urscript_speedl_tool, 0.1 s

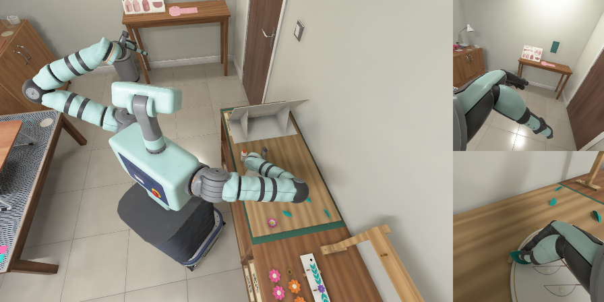R 276 1015 568, 30 73 61, 73 23 -64, 0, tips 13 34 105, 14 43 105, 6 37 56. L -378 526 890, 61 57 55, 67 0 -74, 81, tips 13 10 103, 18 -89 104, 3 -89 105. Base. Camera 1065, 1 83 55, 100 -1 0

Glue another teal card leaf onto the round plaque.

speedl(in_tool([-0.094, 0.008, -0.065, 0.27, -0.12, -0.50]), a=5) # right
rq_move(254) # right
set_thumb([0.000, 0.000, 0.000]) # right
set_index([0.000, 0.000, 0.000]) # right
set_middle([0.000, 0.000, 0.000]) # right
speedl(in_tool([0.000, 0.000, 0.000, 0.00, 0.00, 0.00]), a=5) # left
rq_move(0) # left
set_thumb([0.000, 0.000, 0.000]) # left
set_index([0.000, 0.000, 0.000]) # left
set_middle([0.000, 0.000, 0.000]) # left
set_base([0.000, 0.000, 0.00])
